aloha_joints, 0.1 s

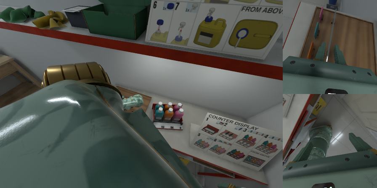R joints 17 43 -44 110 78 -110 81, 326 -249 187, 0 0 -100, 0 -100 0, 110. L joints -13 29 -6 81 33 -118 171, 157 522 81, -41 58 -70, 82 57 0, 26. Torso joints 619. Base. Head 57 51. Camera 54 63 791, 34 52 -78, 84 -55 0
[-0.222, 0.503, -0.099, 1.414, 0.576, -2.054, 2.981, 0.24, 0.291, 0.754, -0.766, 1.925, 1.354, -1.921, 1.413, 1.00, 0.619, 0.000, 0.000, 0.000, 0.993, 0.899]

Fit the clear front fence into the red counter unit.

[-0.223, 0.506, -0.105, 1.412, 0.574, -2.041, 2.976, 0.24, 0.291, 0.755, -0.766, 1.926, 1.355, -1.921, 1.413, 1.00, 0.619, 0.000, 0.000, 0.000, 0.992, 0.898]
